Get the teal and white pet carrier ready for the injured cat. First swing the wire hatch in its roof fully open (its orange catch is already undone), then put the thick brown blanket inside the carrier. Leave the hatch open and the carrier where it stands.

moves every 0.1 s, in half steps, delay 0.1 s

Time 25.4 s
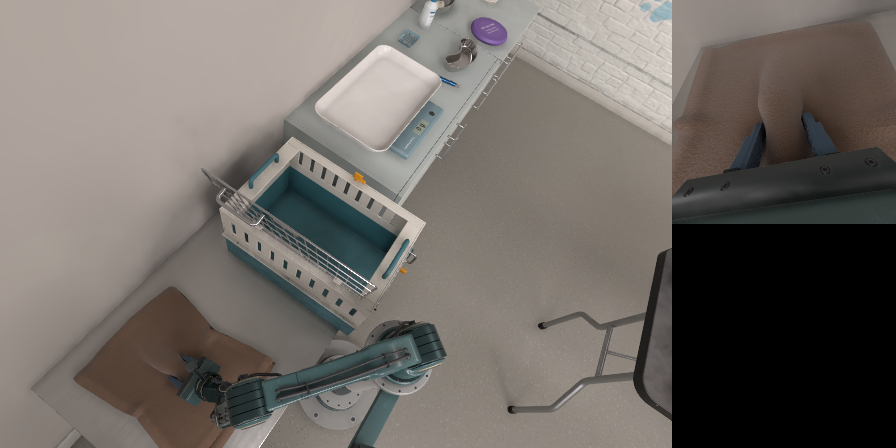C561 R428797278431563534544500590050

R504510500499500498490
R504510500498500496490
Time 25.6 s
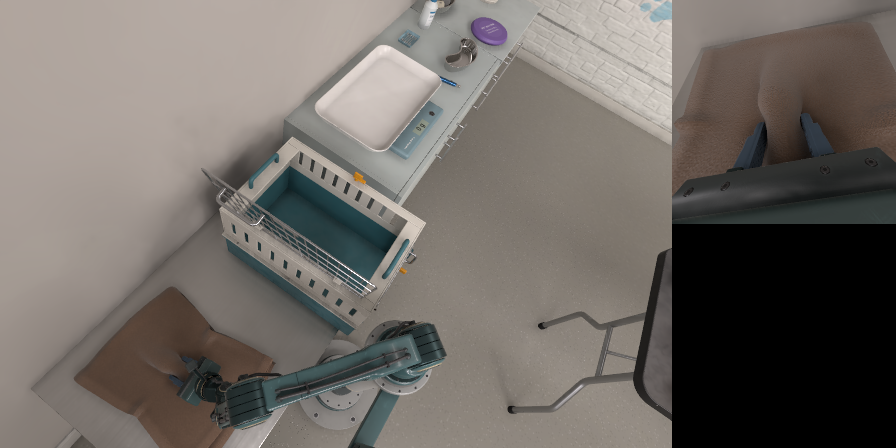C561 R428797278430563534544500590045

R504510500498500496490
R504510500498500496490
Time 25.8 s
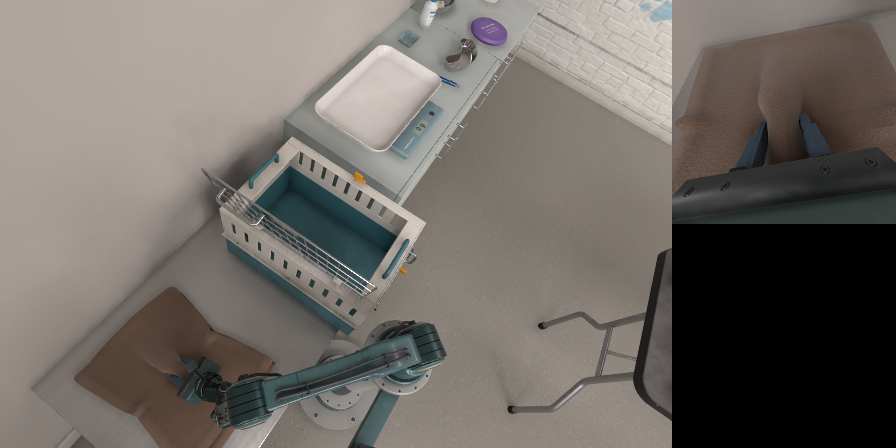C561 R428797278430563534544500590042

R504512500499500498490
R504512500498500496490
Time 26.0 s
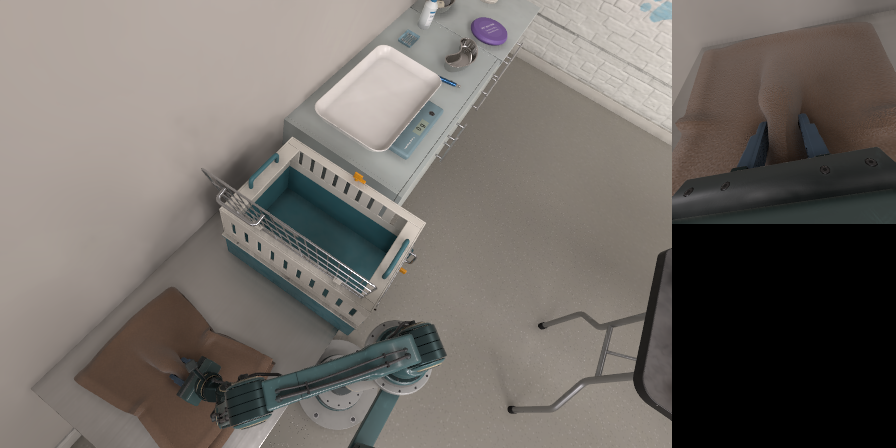C561 R428797278430563534544500590039

R504510500498500496490
R505510502498500496490
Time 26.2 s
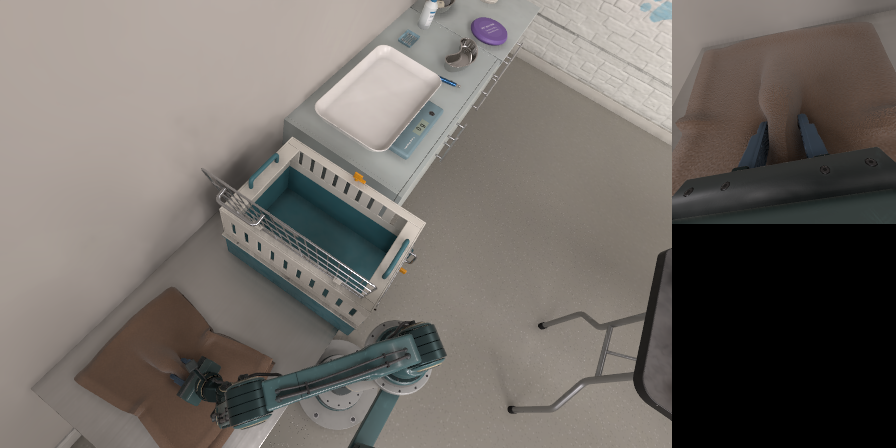C561 R428797278430563534544500590038

R505512502501500497490
R505512502501500497490
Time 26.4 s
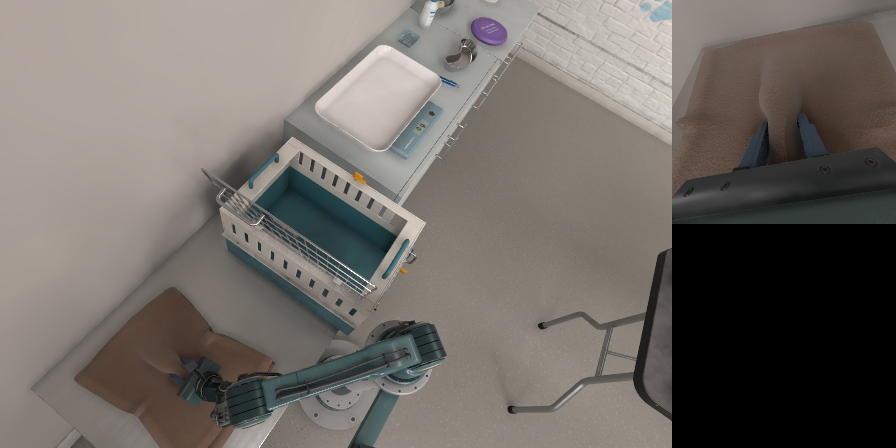C561 R428797278430563534544500590037

hold
R504510500498502496500
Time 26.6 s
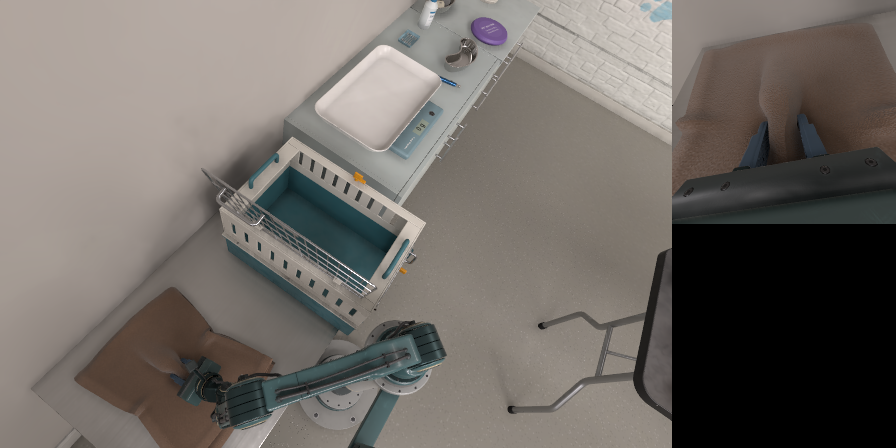C561 R428797278430563534544500590037

hold
hold
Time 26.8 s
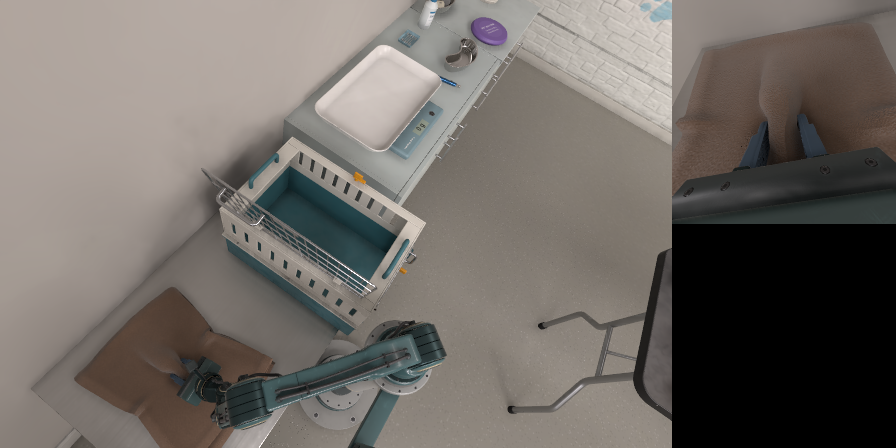C561 R428797278430563534544500590037

hold
R505496502
R504478500
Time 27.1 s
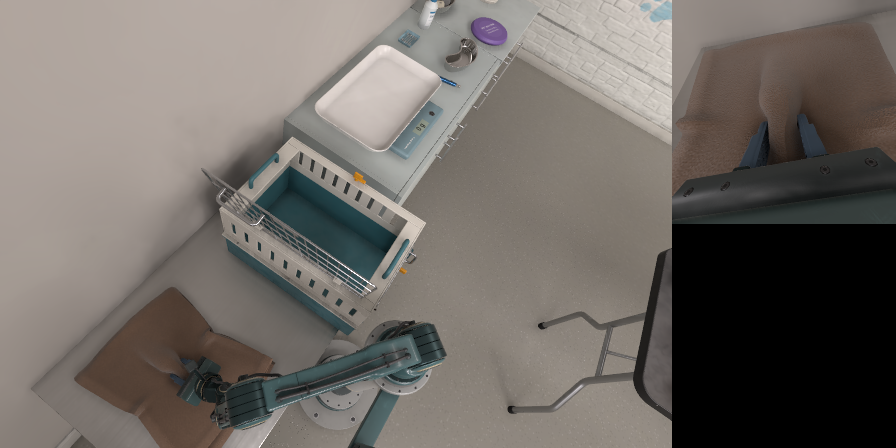C561 R428797278430563534544500590036

R504450500499498498500
R502422499500498500490
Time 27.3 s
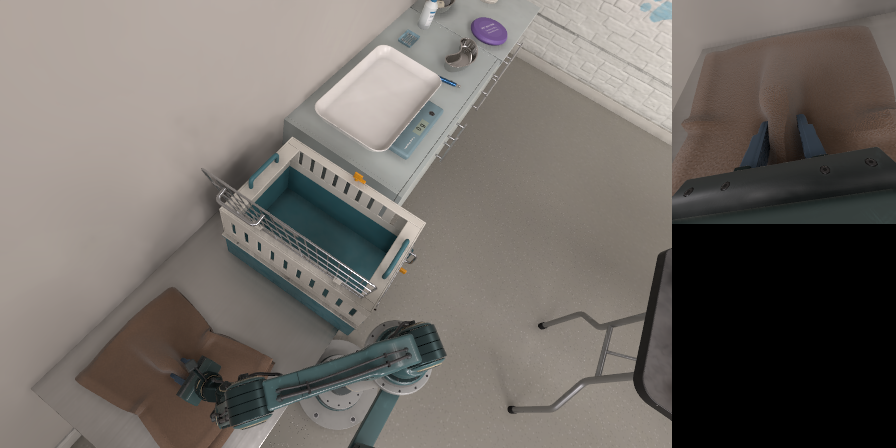C561 R429793278431564534544500590035

R502398499501496502490
R501386497501496502490
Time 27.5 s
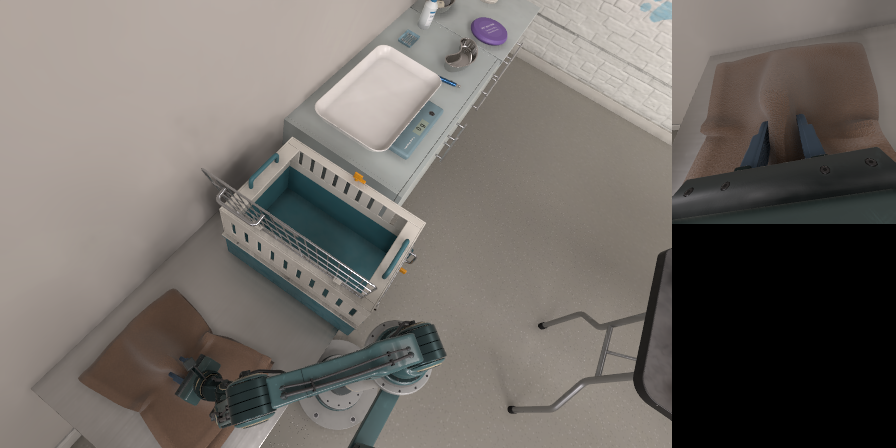C561 R429783278430564533543500590034

R502382499
R501382497501498502500
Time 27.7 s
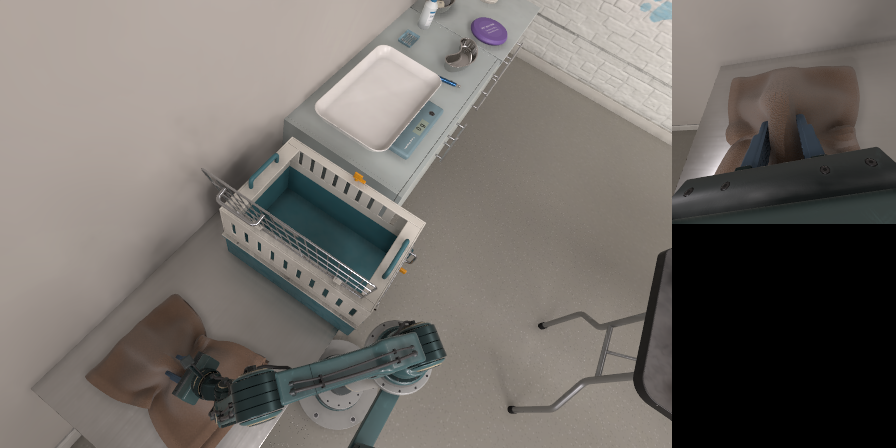C561 R429772278430563533542500591033

R501380497501496502500
R501380497
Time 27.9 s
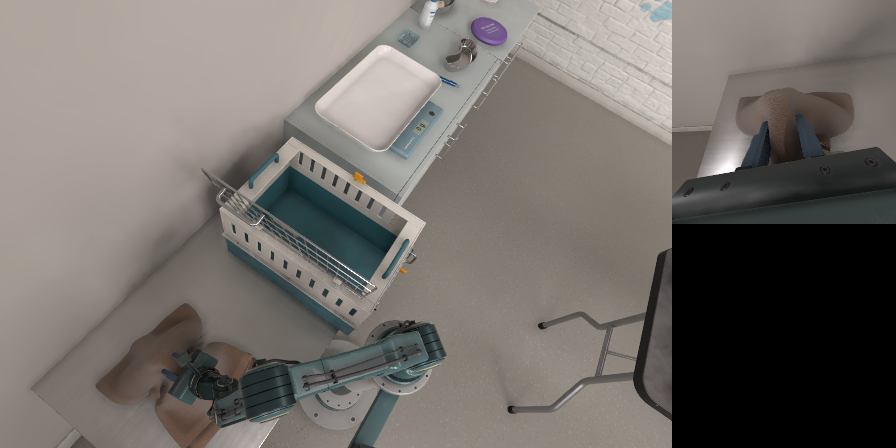C561 R430760277429563532542500591033

R500380500501496502500
R502382499502496504500
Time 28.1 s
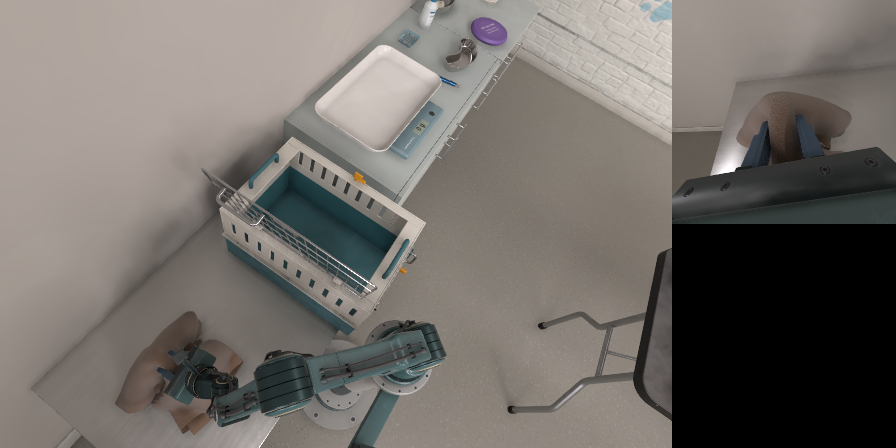C561 R430748277429563531541500591033

R502382499
R501382497501496502500
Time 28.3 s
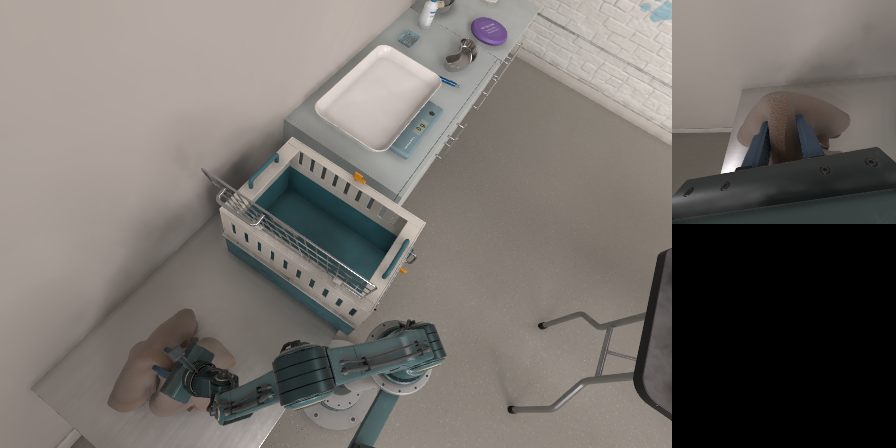C561 R430737277428562531540500592033

R501380497501496502500
R501382497501496502500
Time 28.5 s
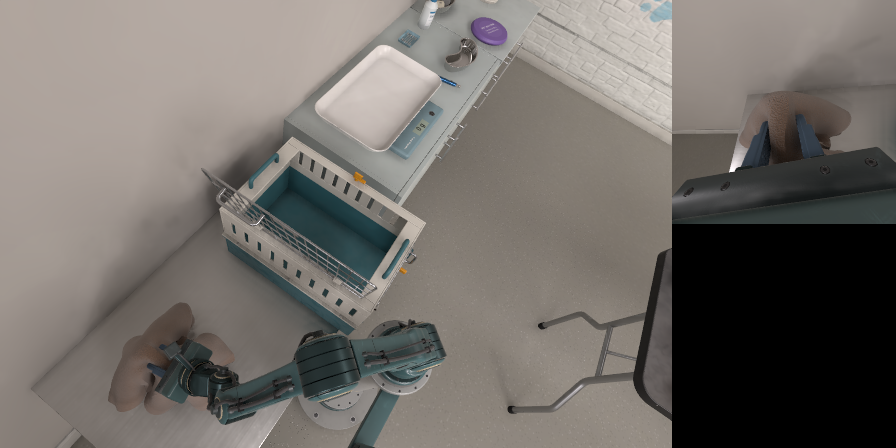C561 R430725277427562531539500592033

R501382497501496502500
R501380497502496504500
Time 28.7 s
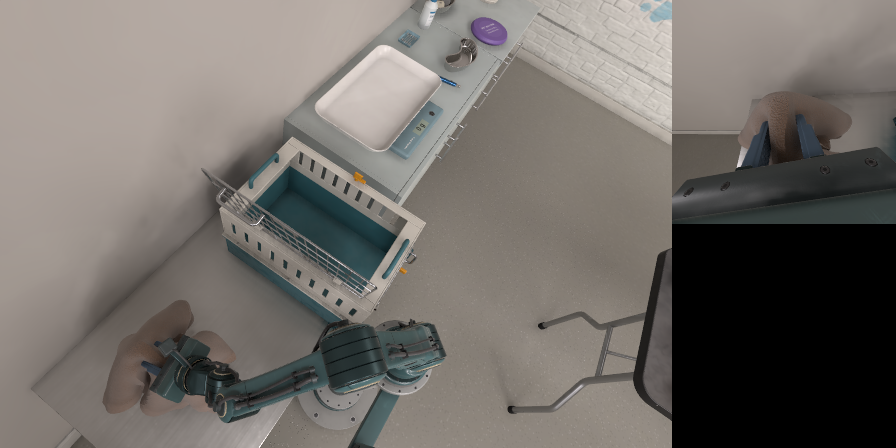C561 R430713277427561530538500592033

R501380497502496504500
R501382497501494502500
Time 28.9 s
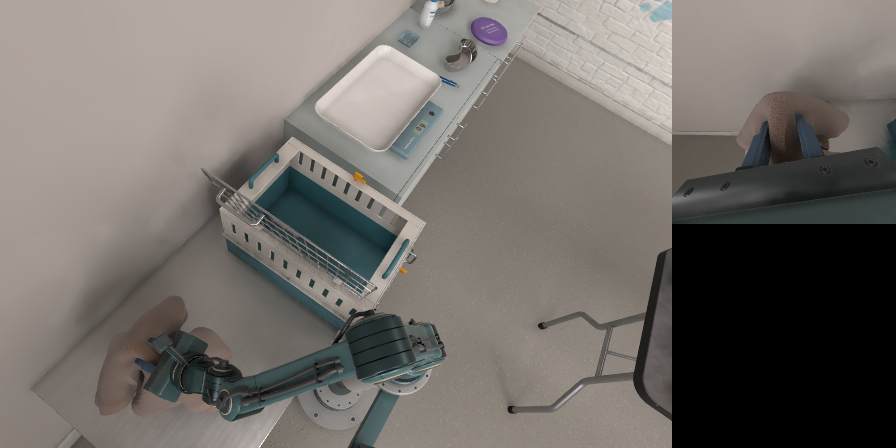C561 R430702277426560530537500593033

R501382497501494502500
R501384497
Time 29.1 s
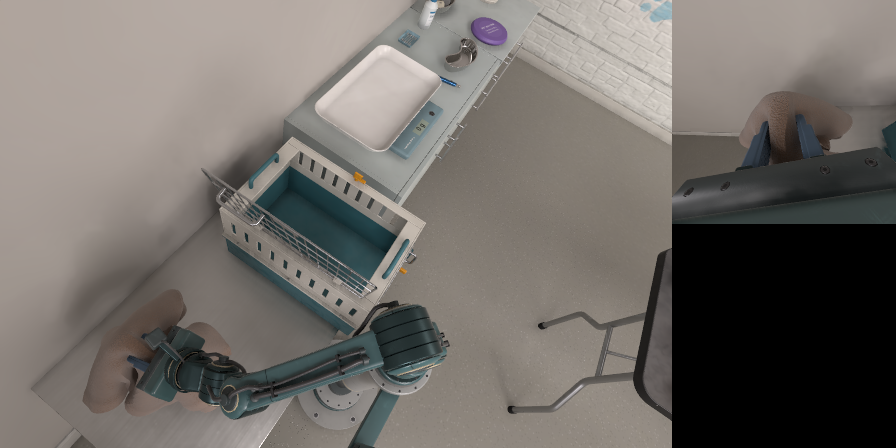C561 R431690276426560529536500593033

R501382497502496504500
R501382497
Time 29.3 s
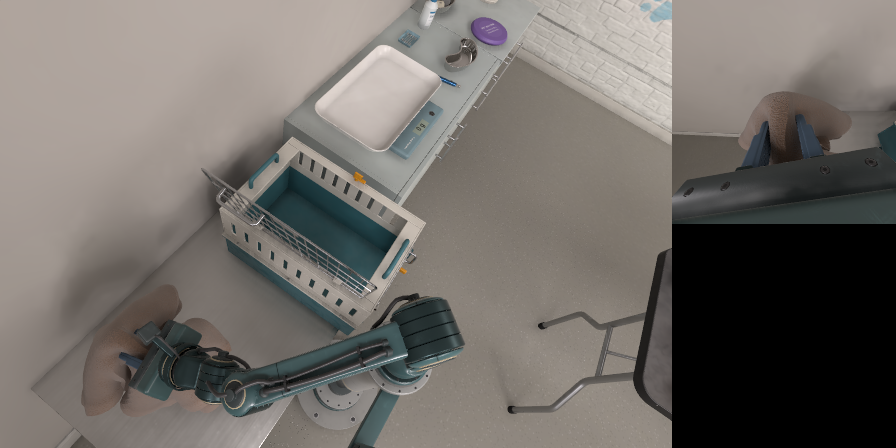C561 R431678276425560528535500594033

R501382497501496502500
R501380497499496503500
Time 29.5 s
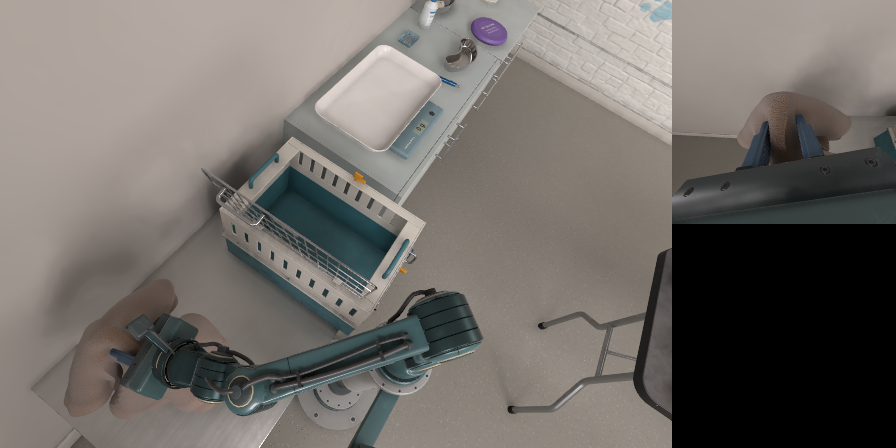C561 R431667276424559528534500594032

R503382497499494503490
R502382499
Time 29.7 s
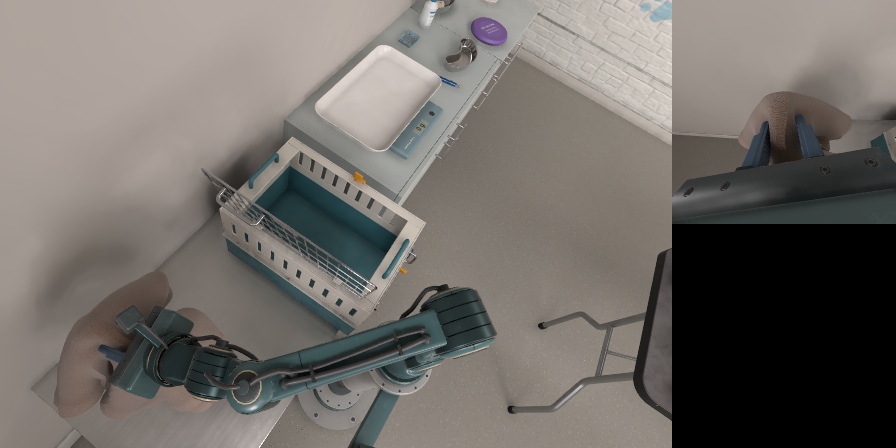C561 R431655276424559526533500594032

R502382499502496504500
R501386497502496504500
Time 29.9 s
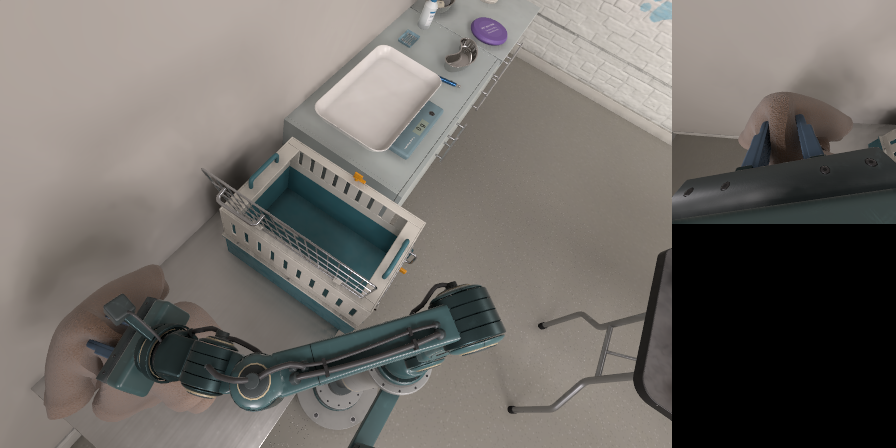C561 R431644276423559526532500595032

R503406497
R501430497501496502500
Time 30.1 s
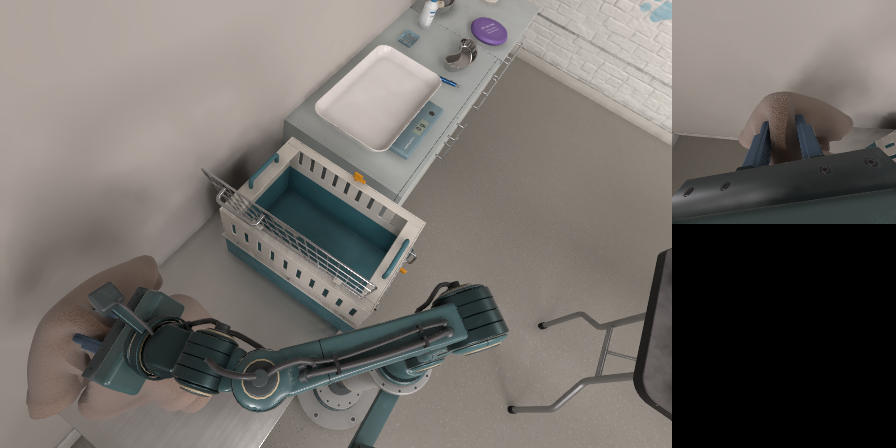C561 R431634275423558526531500595032

R499462498
hold
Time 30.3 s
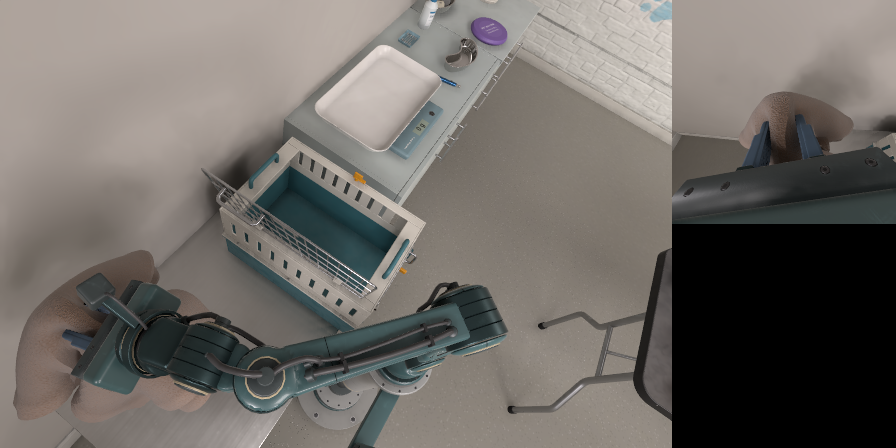C561 R431629275422558525531500595031

hold
hold
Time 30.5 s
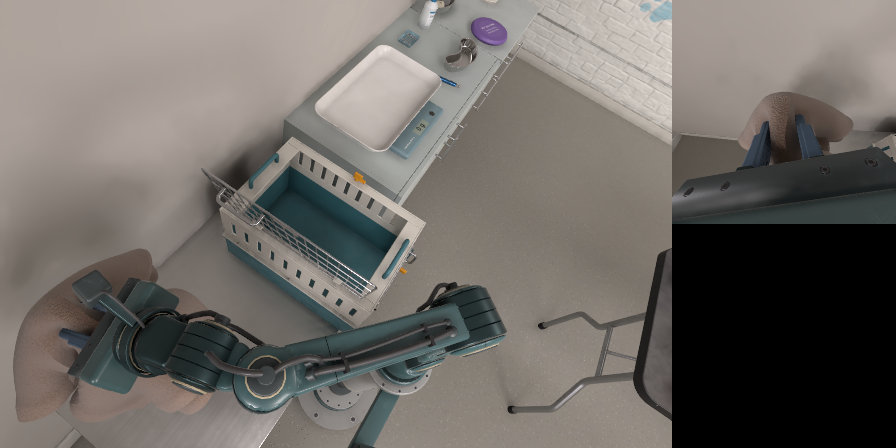C561 R431629275422558525531500595031

hold
hold
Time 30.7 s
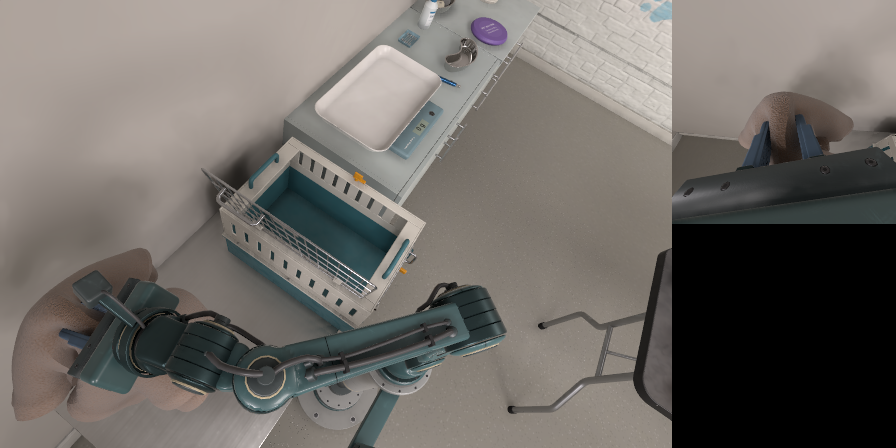C561 R431629275422558525531500595031

hold
hold
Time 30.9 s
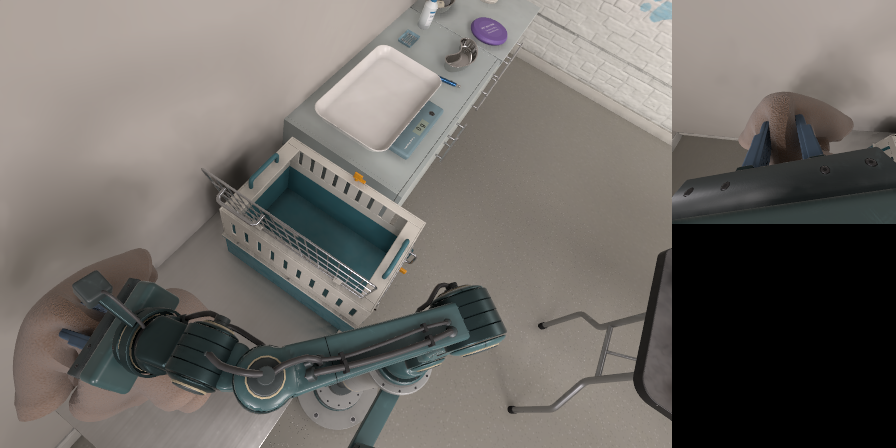C561 R431629275422558525531500595031

R502498499501496502500
hold
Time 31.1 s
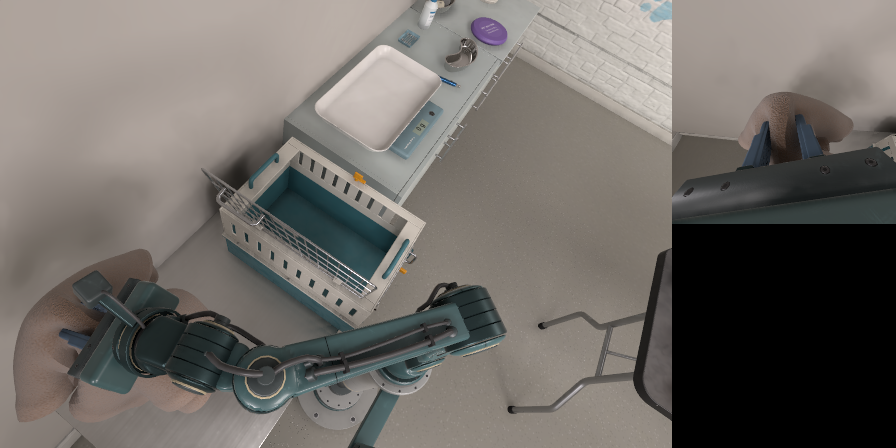C561 R431629275422558525530500595031

hold
hold
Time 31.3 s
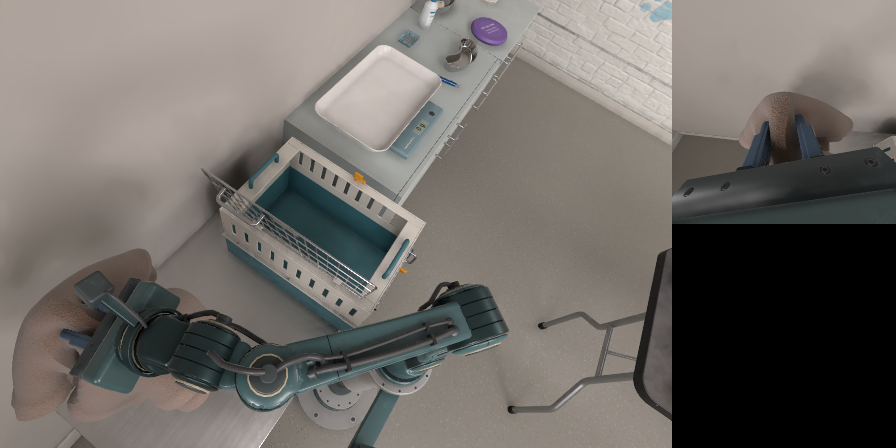C561 R431629275422557525530500595031

hold
hold
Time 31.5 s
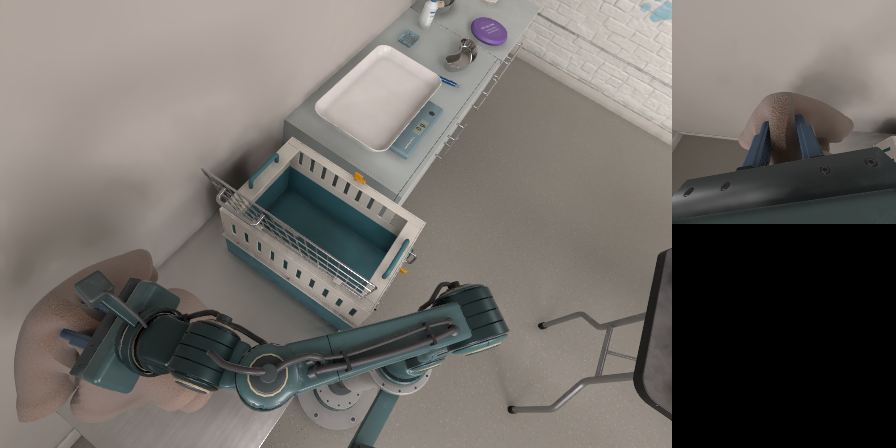C561 R432629275422557525530500595031

hold
hold
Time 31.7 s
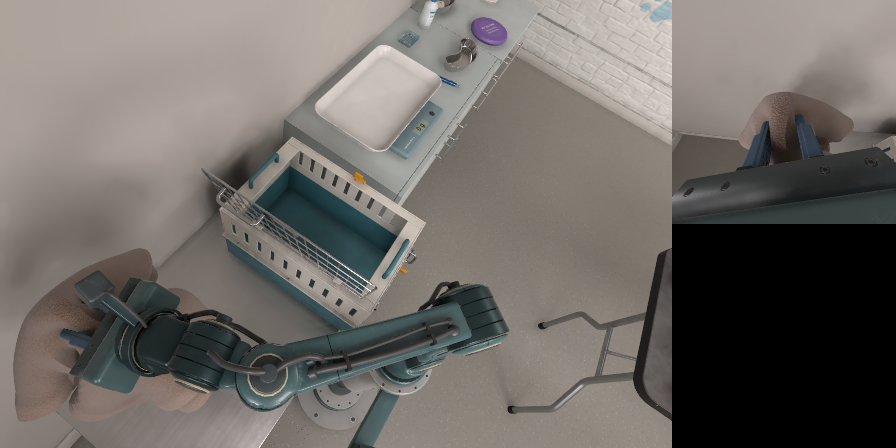C561 R432629275422557525530500595031

hold
hold
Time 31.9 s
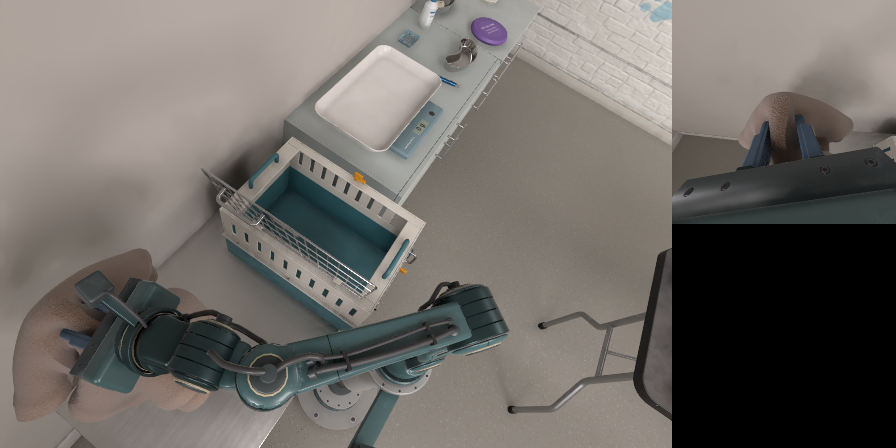C561 R432629275422557525530500595031

hold
hold
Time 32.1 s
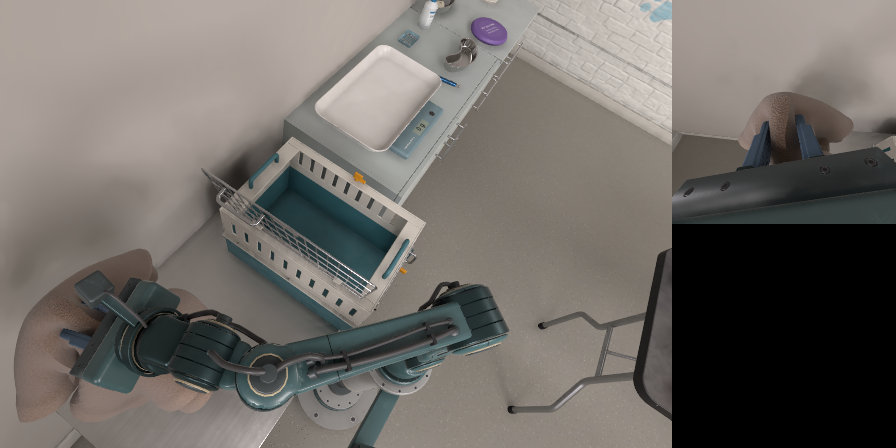C561 R432629275422557525530500595031

hold
hold
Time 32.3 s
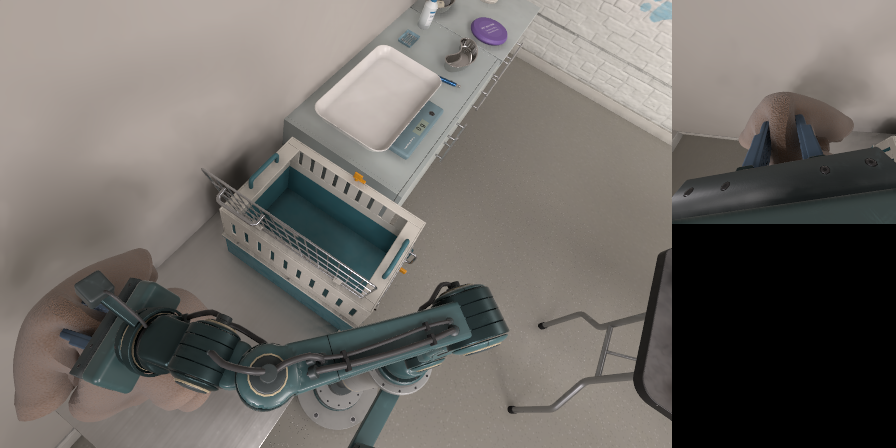C561 R432629275422557525530500595031

hold
hold
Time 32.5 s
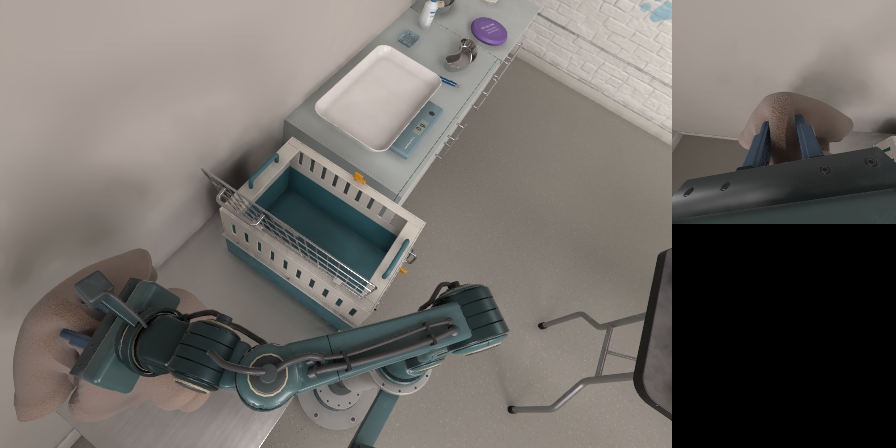C561 R432629275422557525530500595031

hold
hold
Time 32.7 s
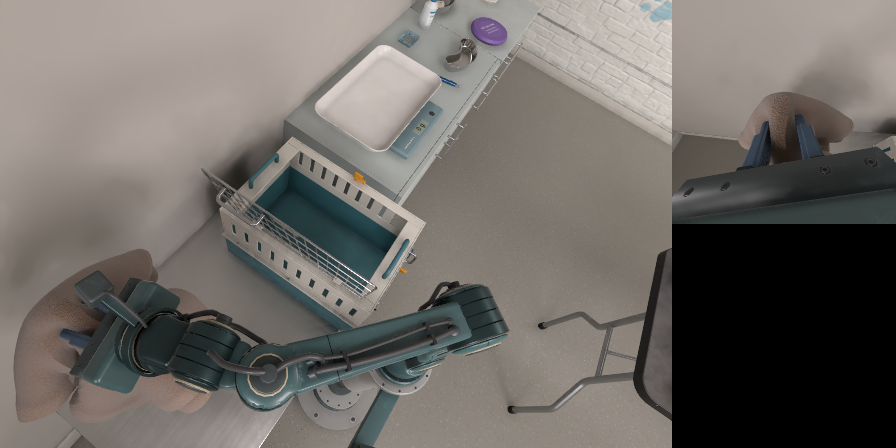C561 R432629275422557525530500595031

hold
hold
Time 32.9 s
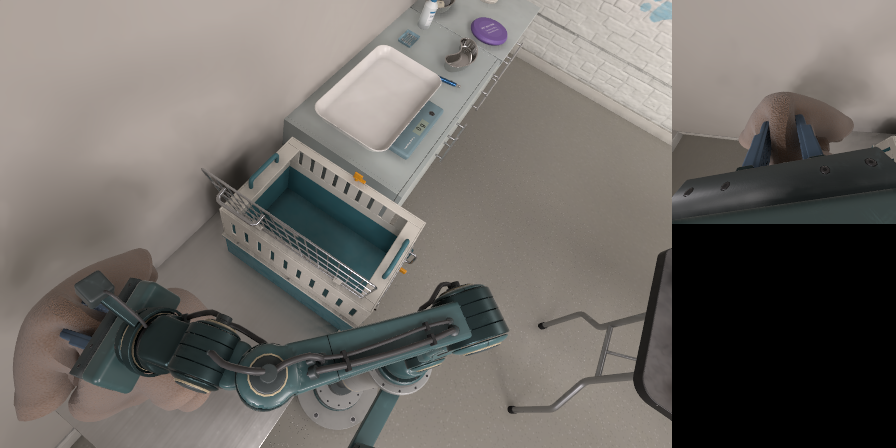C561 R432629275422557525530500595031

hold
hold
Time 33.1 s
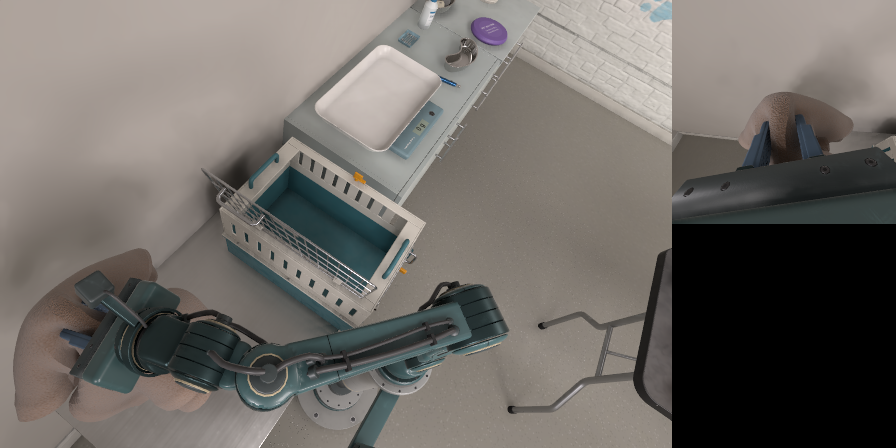C561 R432629275422557525530500595031

hold
R503468497501496502500
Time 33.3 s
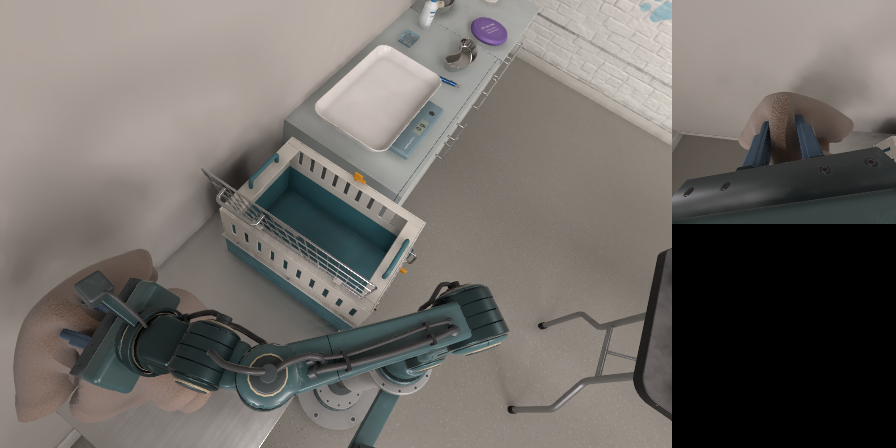C561 R432629275422557525530500595031

R506438493502490504500
R512404488500486504500
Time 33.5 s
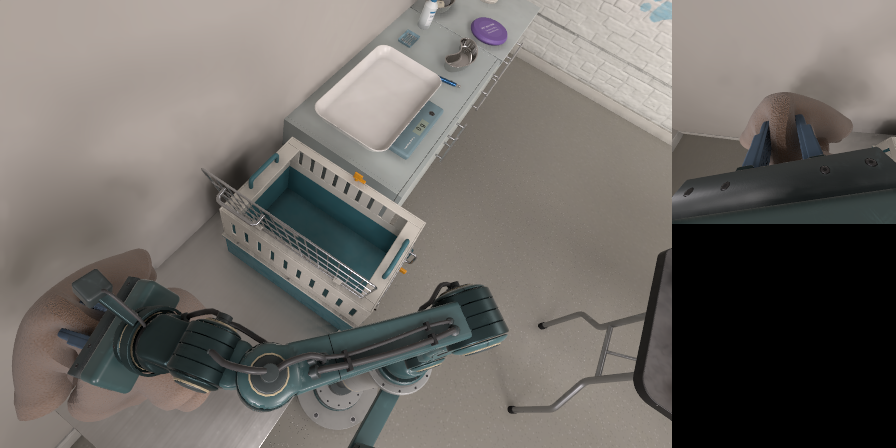C561 R432624275421556523528500596031

R514392487501484506500
R519380493501484506500
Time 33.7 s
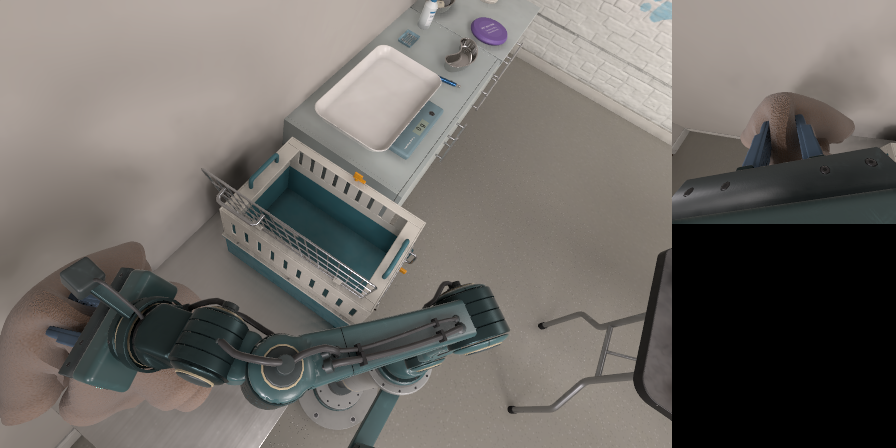C561 R433613274419555519523500597031

R527384505501486506500
R541396532501494506500
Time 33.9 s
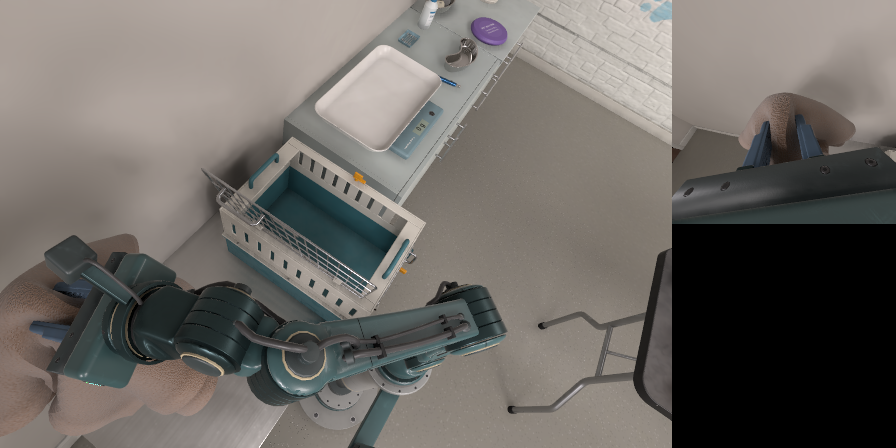C561 R436602274417554516519500598031

R554416555503502505500
R562442577502508504500
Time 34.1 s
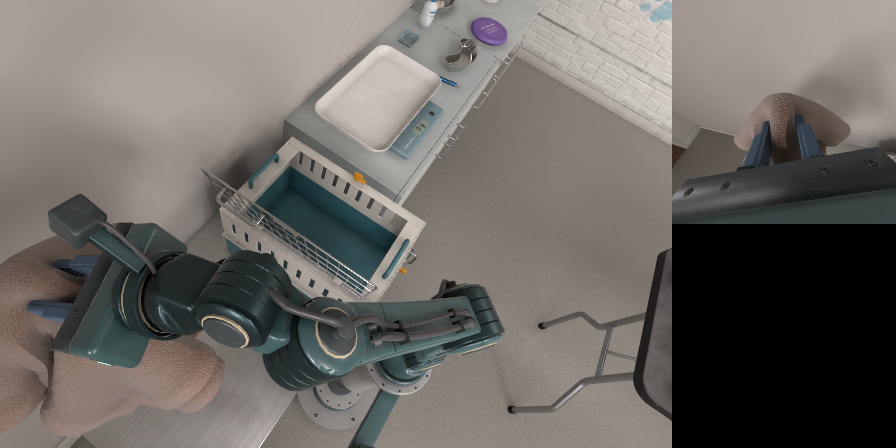C561 R441593279416552516519500598031

R569464592501514502500
R570482600501518502500
